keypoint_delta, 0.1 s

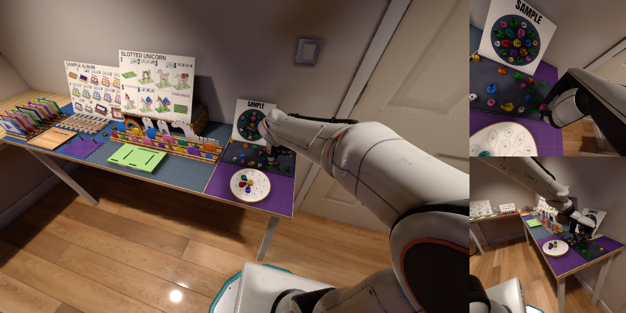R 170 543 520, -1 100 1, 56 -1 83, 6, tips 22 46 177, 22 85 179, 10 62 96, -14 59 85, -31 58 77. Camera 611, 0 71 70, 100 0 0

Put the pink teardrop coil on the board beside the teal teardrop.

R487501492502500505500501491t501506498i501494499m500500500r500500500l501500500
